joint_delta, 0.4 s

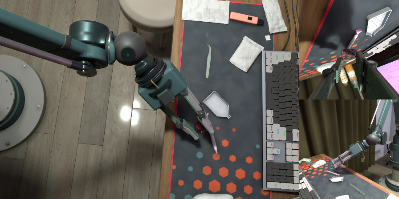R joints -51 40 144 -49 50 88, 795 668 76, 85 14 -50, 8 92 39, 36. Torso joints 19. Camera 775 505 914, -15 12 -98, 61 79 0

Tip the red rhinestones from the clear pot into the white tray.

R484500429660537582499
